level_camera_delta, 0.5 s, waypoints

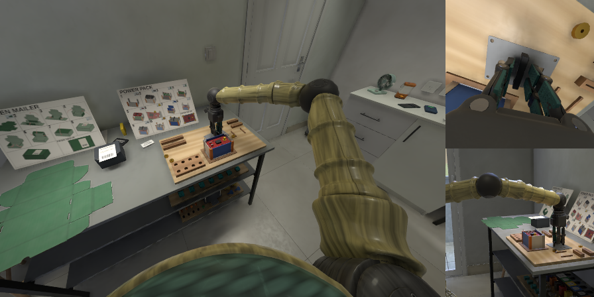R -41 561 783, 0 100 0, 80 0 60, 30. Camera 618, 0 67 74, 100 0 0

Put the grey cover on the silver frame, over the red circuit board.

R500500500500501500470
